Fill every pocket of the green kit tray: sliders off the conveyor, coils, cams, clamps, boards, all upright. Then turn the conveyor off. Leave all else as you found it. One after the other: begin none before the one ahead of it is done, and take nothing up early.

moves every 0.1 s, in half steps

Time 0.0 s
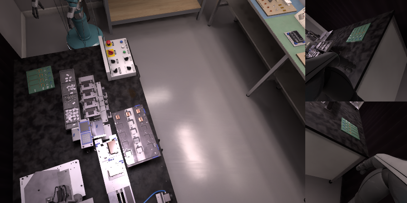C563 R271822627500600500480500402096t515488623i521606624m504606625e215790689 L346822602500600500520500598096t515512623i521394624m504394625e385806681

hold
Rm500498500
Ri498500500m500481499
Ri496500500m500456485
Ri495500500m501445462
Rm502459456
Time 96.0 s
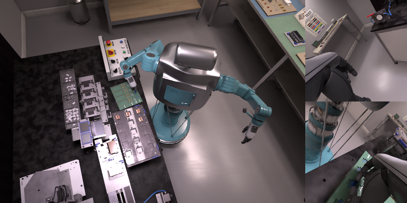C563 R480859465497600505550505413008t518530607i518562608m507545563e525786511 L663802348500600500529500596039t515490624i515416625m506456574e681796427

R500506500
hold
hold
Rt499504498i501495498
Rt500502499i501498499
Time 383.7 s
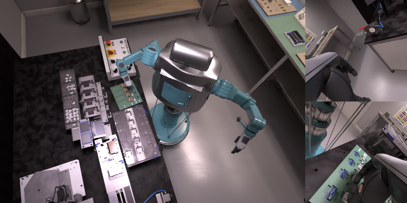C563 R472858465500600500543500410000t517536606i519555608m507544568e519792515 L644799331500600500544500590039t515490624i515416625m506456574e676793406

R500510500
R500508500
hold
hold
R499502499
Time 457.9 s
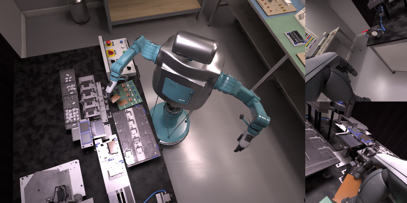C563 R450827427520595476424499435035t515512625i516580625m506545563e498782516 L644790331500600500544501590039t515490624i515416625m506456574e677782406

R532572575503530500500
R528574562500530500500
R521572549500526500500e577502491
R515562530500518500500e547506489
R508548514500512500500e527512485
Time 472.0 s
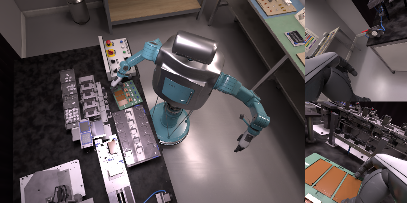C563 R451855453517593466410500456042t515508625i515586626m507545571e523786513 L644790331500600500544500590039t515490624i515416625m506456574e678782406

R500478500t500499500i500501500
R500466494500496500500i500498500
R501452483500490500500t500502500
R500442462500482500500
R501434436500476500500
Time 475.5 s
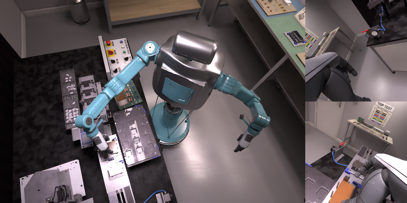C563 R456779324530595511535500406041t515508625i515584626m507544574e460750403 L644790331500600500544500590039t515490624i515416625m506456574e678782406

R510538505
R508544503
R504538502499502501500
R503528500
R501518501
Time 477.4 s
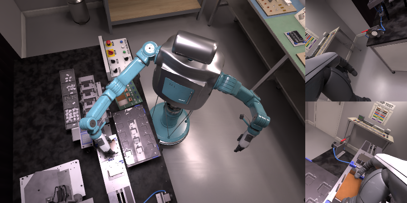C563 R458790325529595510534499406034t515513625i515580626m507544574e460758406 L644790331500600500544500590039t515490624i515416625m506456574e678782406

Rt501507499i501490499m500500497
Rm500500497
Rm500500497
Rm500500497
Rm500500497
hold
Rm500500497
R500500500
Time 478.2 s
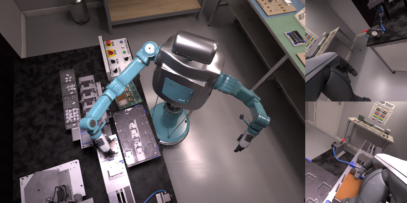C563 R458790325529595510534499406035t515512624i515580625m507544568e460758406 L644790331500600500544500590039t515490624i515416625m506456574e678782406

R500498500
R500496500m500500497
R500494500
R500492500
R500490500m500501499
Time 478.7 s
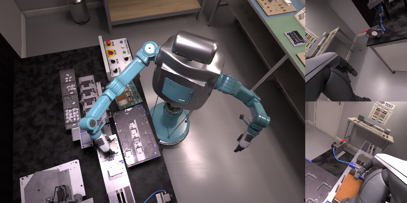C563 R458789325529595510534499406035t515512624i515580625m507544563e460758406 L644790331500600500544500590039t515490624i515416625m506456574e678782406

R500486500
R500484500
R500482500
R500478500
R500474500
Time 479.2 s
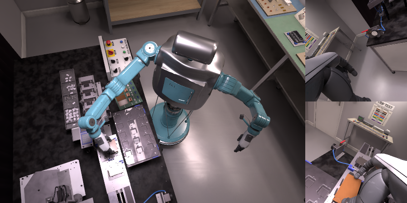C563 R458785325529595510534500406035t515512624i515580625m507545563e460756405 L644790331500600500544500590039t515490624i515416625m506456574e678782406

R493472512500504500500
R483474535501510499500
R471488560501518499500
R462506582500524500500
R459522594500528500500
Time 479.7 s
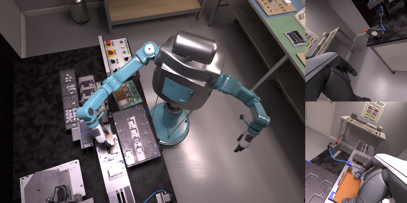C563 R452781336530595506522500402035t515512624i515580625m507545563e453763418 L644790331499600500544500590039t515490624i515416625m506456574e678782406

R460530598501528499500
R461534599501528499500
R464536599500528500500
R467538599500528500500
R471542598501528499500
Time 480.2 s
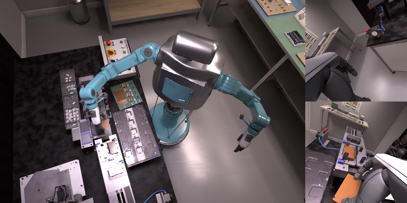C563 R442790363530595498495499400035t515512624i515580625m507545563e447775449 L644790331499600500544501590039t515490624i515416625m506456574e678782406

R476544600501528499500
R480544601501528499500
R484544600501528499500
R488548599501526499500
R491550599501526499500
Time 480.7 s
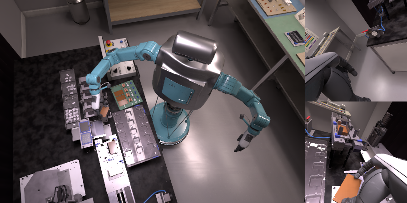C563 R437801389529595490469499405035t515512624i515580625m507545563e452777482 L644790331499600500544501590039t515490624i515416625m506456574e677782406

R495550600501528499500
R497552602503530500500
R501552603503530500500
R505554602503528500500
R510554601503528500500
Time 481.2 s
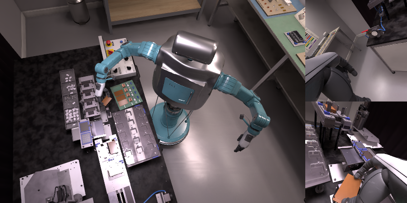C563 R436814415526595483445499417035t515512624i515580625m507545563e475784503 L644790331499600500544501590039t515490624i515416625m506456574e678782406

R512554598501528499500
R517556597501528499500
R518556595500528500500
R520556594501528501500e610502520
R524558593503528500500
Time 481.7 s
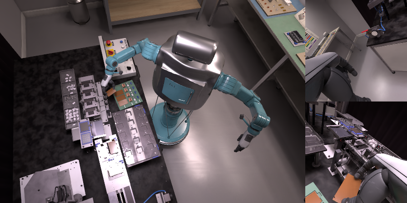C563 R440829441520595476425499434035t515512624i515580625m507545563e504786514 L644790331500600500544501590039t515490624i515416625m506456574e678782406

R527560590501528499500
R524562584500528500500
R522562576500526500500
R518556557500522500500
R512548533500514500500
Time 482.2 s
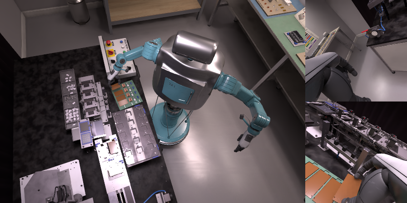C563 R446845462514595472411500454035t515512624i515579625m507545563e525784514 L644790331500600500544500590039t515490624i515416625m506456574e677782406

R505534514501508499500
R501516504
R500504500
hold
hold
R499510499497500500500
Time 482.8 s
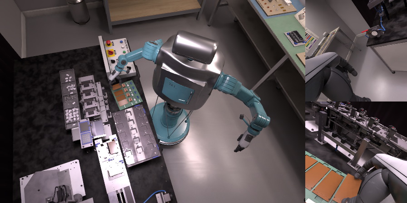C563 R446849464514595472410501457035t515512624i515580625m507545563e526785512 L644790331500600500544500590039t515490624i515416625m506456574e677782406

R497520500493498498500
R499522501493498498500
R499520501494500497500
R500516500
R499514499
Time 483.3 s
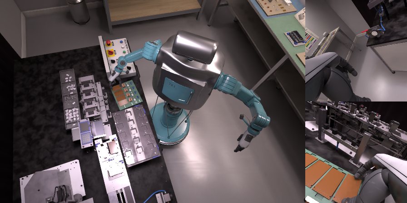C563 R446854464516593468410500457035t515512624i515580625m507545563e524787512 L644790331500600500544500590039t515490624i515416625m506456574e677782406

R500512500
R499508501
R500504500
R500502500
hold
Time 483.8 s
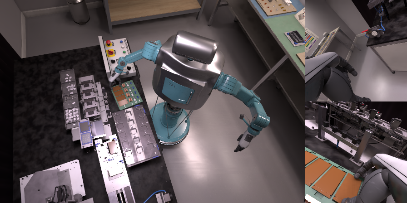C563 R446856464516593468410500457035t515512624i515579625m507545563e523787511 L644790331500600500544500590039t515490624i515416625m506456574e677782406

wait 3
R501502501
hold
hold
Rt500507500i500493499m500500501
Rt500502500i500499500m500499505
R500498500t500496500i500505500m500498508
R500492500t500494500i500507500m500500506
R500484500i500508500m500500506
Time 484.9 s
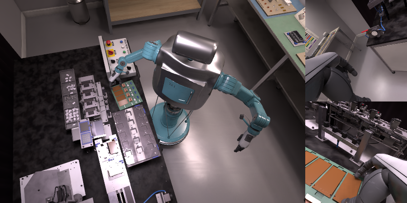C563 R446856464516593468410500457037t515511624i516582626m507543569e524787511 L644790331500600500544500590039t515490624i515416625m506456574e677782406

R500474500i500504500m500500505
R495466510
R490458518
R485452528
R483452532
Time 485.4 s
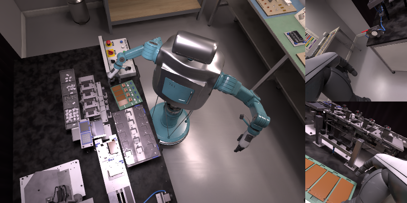C563 R444846467516593468410500457044t515506624i515588626m507543574e523782516 L644790331500600500544500590039t515490624i515416625m506456574e677782406

R488468528
R492484518
hold
R499500501
hold
hold
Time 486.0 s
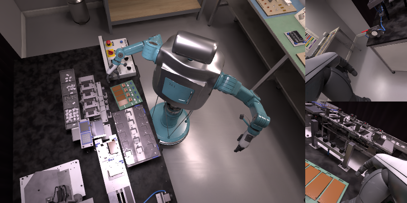C563 R442841472516593468410500457044t515506624i515588626m507543574e522779518 L644790331500600500544500590039t515490624i515416625m506456574e677782406

R506512489499500499500t500502500i500498500
R513524476t500504500i500497500m500500499
R518538467497500500500t500508500i500493500m500500497
R519548465496500501500t500501500i500499500m500501500e514532471
R515548475e509530472
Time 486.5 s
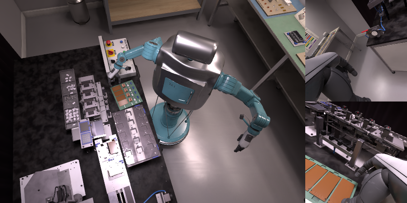C563 R446849465516593466410500457036t515512624i516583626m507543573e524784514 L644790331500600500544500590039t515490624i515416625m506456574e678782406

R507540488
R500530497m500500501
R500520500
R500510500
R500506500
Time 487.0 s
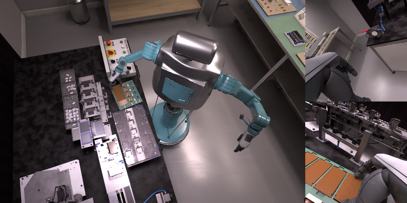C563 R446856464516592465410499456040t515509624i515585625m507544575e524787511 L644790331500600500544500590039t515490624i515416625m506456574e678782406

R500504500
hold
Ri499500500
Rt499503500i499497500
Rt500505500i500495500
hold
Ri500495500
Rt500504500i500495500
Ri500495500
Rt499504500i499500500
R501504501499500499500t499504500
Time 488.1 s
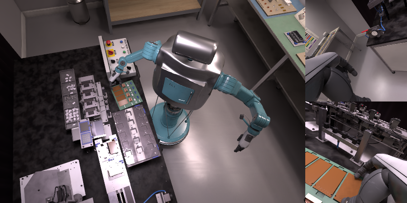C563 R446856464516592465410499457035t516513624i515581626m507544575e524788511 L644790331500600500544500590039t515490624i515416625m506456574e678782406

Rt499504500
Rt499504500
Rt499504500
hold
Rt500502500i501497500m500500499
Rt500506499i501493499m500500497
Rt500508499i501492499
Rm500500497
R500502500m500500497
Rm500500497
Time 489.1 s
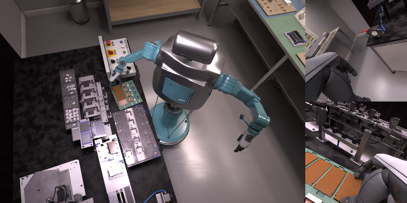C563 R446856464516592465410499457034t516514624i515582625m507544570e524788511 L644790331500600500544500590039t515490624i515416625m506456574e678782406

hold
Rm500500497
R500500500501500501500
R501498499
R501494499m500500497
R499490499501500501500
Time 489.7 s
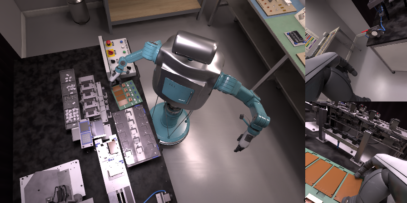C563 R447856464516592465410499457034t515514624i515582625m507544565e524787511 L644790331500600500544500590039t515490624i515416625m506456574e678782406

R500486500504500502500
R500482500507500502500m500501498
R500480500508500503500
R500480500508500503500
hold
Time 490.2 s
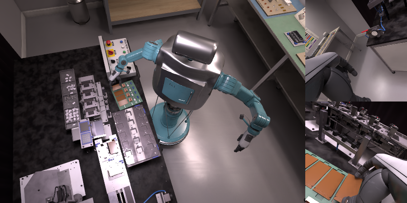C563 R447851464514595472410500457034t515514624i515582625m507545563e526786512 L644790331500600500544500590039t515490624i515416625m506456574e678782406

R500496500503500500500
hold
hold
R500508500496500498500
R500514500493500496500
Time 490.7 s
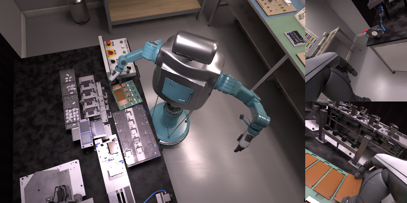C563 R447852464515594470410500457034t515514624i515582625m507545563e526786512 L644790331500600500544500590039t515490624i515416625m506456574e678782406

R500516500493500496500
R500514500496500498500
R500514500497500500500
R500512500
R500510500
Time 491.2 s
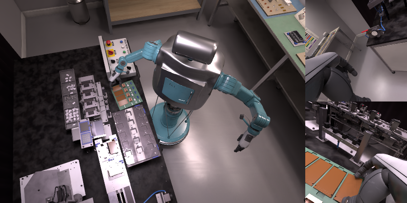C563 R447855464516593468410500457034t515514624i515582625m507545563e524787512 L644790331500600500544500590039t515490624i515416625m506456574e678782406

R500510500
hold
hold
hold
Rt500507499i500493500m500500501
Rt500501500i500498500m500499505
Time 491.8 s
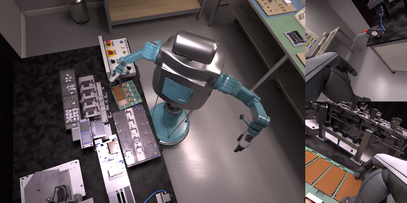C563 R447856464516593468410500457034t515515624i515582625m507545563e524787511 L644790331500600500544500590039t515490624i515416625m506456574e678782406

Rt500494500i500503500m500499509
Rt500492500i500505500m500501507
Rt500492500i500506500m500500506
Ri500503500m500499504
hold
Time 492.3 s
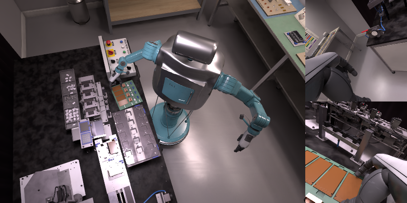C563 R446856464516593468410500457043t515508625i515587625m507543574e524787511 L644790331500600500544500590039t515490624i515416625m506456574e678782406

hold
R500498500
R500494500t500497500
R500488500
R500478500
R498470504t499500500
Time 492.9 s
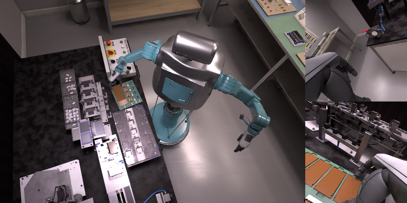C563 R447855464516593468410500457045t516505625i515587625m507543574e524786512 L644790331500600500544500590039t515490624i515416625m506456574e678782406

R494462514
R489456524t500501500
R483450532
R485458531
R488476522
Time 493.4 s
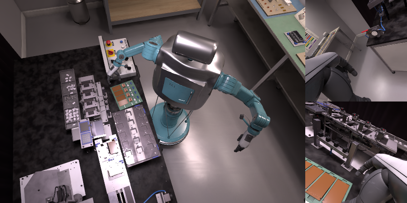C563 R444842470516593468410500457045t515506625i515587625m507543574e523780518 L644790331500600500544500590039t515490624i515416625m506456574e678782406

R493492512
hold
hold
hold
R507492488i500499500
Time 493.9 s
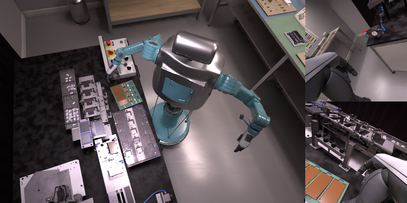C563 R443841471516593468410500457044t515506625i515587625m507543574e523779518 L644790331500600500544500590039t515490624i515416625m506456574e678782406

R514490471503500500500t500504500i500494500m500500499
R524506450506502500500t500501500i500498500m499500500
R533526433507502499500t500502500i500497500
R535542429507500499500i500501500
R529552437506500500500
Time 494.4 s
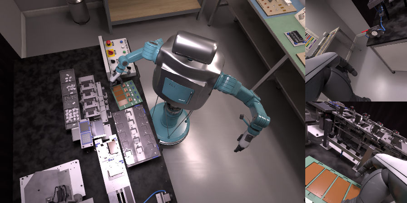C563 R450845458516595472410503457040t515508625i515584625m506543574e527785513 L644790331500600500544500590039t515490624i515416625m506456574e678782406

R518552461e505530470
R509544483501500499500e492510494
R503530494e484498507
R500518500e486492511
R500512503e488492511
